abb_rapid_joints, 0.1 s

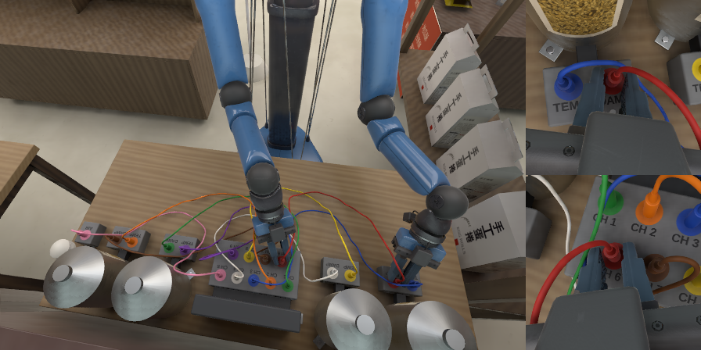R joints -24 28 77 1 -63 -2, 691 56 871, 60 29 -75, 43 -90 0, 20. L joints 21 26 78 26 -71 -39, 698 355 863, 64 -19 -75, -29 -96 0, 20. Torso joints 632. Base. Camera 817 39 1541, -47 -8 -88, -14 99 -2
T_ROB_R: MoveAbsJ [-23.5,28.1,76.6,1.5,-63.1,-2.0], vmax, fine, tool0;
T_ROB_R: g_MoveTo 20.3;
T_ROB_L: MoveAbsJ [21.0,26.0,78.3,25.6,-71.0,-38.6], vmax, fine, tool0;
T_ROB_L: g_MoveTo 20.0;
Set_torso [632.5];
Set_base [0.0,0.0,0.0];

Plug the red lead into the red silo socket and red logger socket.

T_ROB_R: MoveAbsJ [-23.5,26.3,82.0,1.4,-66.6,-1.9], vmax, fine, tool0;
T_ROB_R: g_MoveTo 27.3;
T_ROB_L: MoveAbsJ [21.4,25.2,80.8,25.6,-72.7,-38.2], vmax, fine, tool0;
Set_base [0.1,0.1,0.0];
